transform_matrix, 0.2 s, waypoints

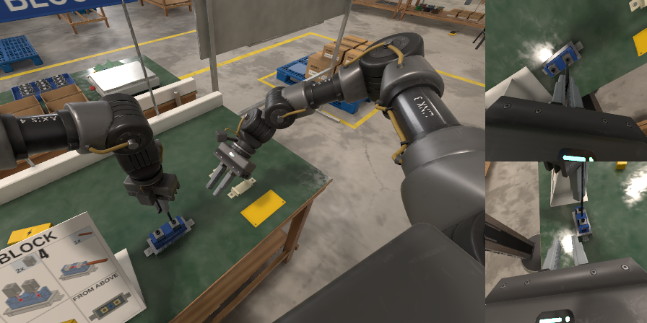R 498 -156 1006, -17 75 -64, 98 22 0, 22. L 518 -14 989, 0 0 -100, -60 -80 0, 5. Head -29 46. Camera 121 -38 1511, 61 -33 -72, -48 -88 0
right matrix: -0.140 0.976 -0.167 0.498 0.624 0.218 0.750 -0.156 0.769 0.000 -0.640 1.006; gripper: 0.022
left matrix: 0.800 -0.600 0.002 0.518 -0.600 -0.800 -0.005 -0.014 0.005 0.003 -1.000 0.989; gripper: 0.005
head: -0.500 0.799

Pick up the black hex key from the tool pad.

right matrix: -0.140 0.976 -0.167 0.498 0.624 0.218 0.751 -0.156 0.769 0.001 -0.639 1.006
left matrix: 0.809 -0.587 -0.005 0.522 -0.587 -0.809 -0.001 -0.019 -0.003 0.004 -1.000 0.979; gripper: 0.000
head: -0.497 0.798
